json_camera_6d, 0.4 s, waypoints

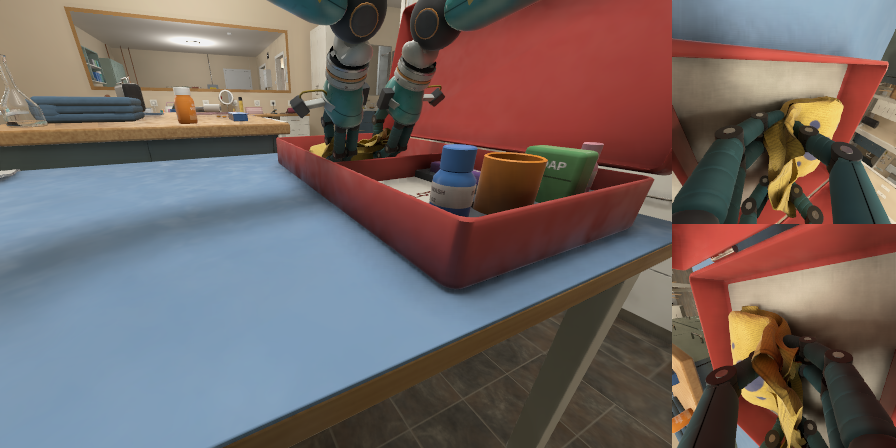R 94 -158 561, -19 52 83, 36 83 -44, 2, tips 0 -13 146, 12 6 147, -12 7 147. L -3 -136 514, -11 50 86, -39 -82 43, 3, tips 0 12 145, 12 -8 147, -12 -8 147. Base. Head 0 24. Camera 130, 0 -91 -41
{"right": {"position": [0.094, -0.158, 0.561], "rotation": [0.914, -0.215, 0.345, 0.359, 0.825, -0.436], "gripper": 0.002, "thumb": [0.000, -0.013, 0.146], "index": [0.012, 0.006, 0.147], "middle": [-0.012, 0.007, 0.147]}, "left": {"position": [-0.003, -0.136, 0.514], "rotation": [-0.916, 0.281, -0.287, -0.385, -0.816, 0.431], "gripper": 0.003, "thumb": [0.000, 0.012, 0.145], "index": [0.012, -0.008, 0.147], "middle": [-0.012, -0.008, 0.147]}, "base": [0.000, 0.000, 0.000], "head": [0.000, 0.419]}

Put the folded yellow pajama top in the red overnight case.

{"right": {"position": [0.095, -0.157, 0.560], "rotation": [0.911, -0.215, 0.352, 0.362, 0.825, -0.434], "gripper": 0.034, "thumb": [0.000, -0.025, 0.146], "index": [0.012, 0.024, 0.147], "middle": [-0.012, 0.025, 0.146]}, "left": {"position": [-0.003, -0.136, 0.514], "rotation": [-0.919, 0.279, -0.279, -0.378, -0.823, 0.423], "gripper": 0.033, "thumb": [0.000, 0.025, 0.145], "index": [0.012, -0.024, 0.147], "middle": [-0.012, -0.024, 0.146]}, "base": [0.000, 0.001, 0.000], "head": [-0.001, 0.418]}
